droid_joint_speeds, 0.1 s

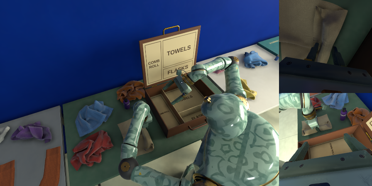R joints 126 75 -84 141 -103 63 6, 465 -163 201, 50 59 -64, 76 -65 0, 110. L joints 96 14 -75 91 123 -126 85, 539 21 24, 1 -1 -100, -56 -83 1, 42. Torso joints 157. Base. Camera 252 423 924, 39 -53 -75, -84 -55 -5

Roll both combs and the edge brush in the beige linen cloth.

[0.00, 0.00, 0.00, 0.00, 0.00, 0.00, 0.00, 0.00, 0.26, 0.00, -0.02, -0.04, 0.28, -0.06, 0.05, 0.62, 0.000, 0.000, 0.000, 0.00]
